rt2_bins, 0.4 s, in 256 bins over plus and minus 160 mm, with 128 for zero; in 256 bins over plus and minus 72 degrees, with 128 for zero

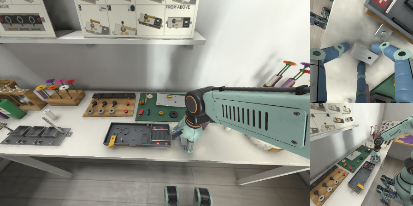R 318 88 16, 1 -1 -100, 100 2 1, 47, tips 0 -34 147, 26 15 147, -26 15 146. Base. Head 3 45. Camera 104 214 468, 70 3 -71, 5 -100 0

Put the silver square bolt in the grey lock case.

0 128 128 128 129 129 127 176 128 130 127 128 129 128 128 128 128 128 128 128 128 128
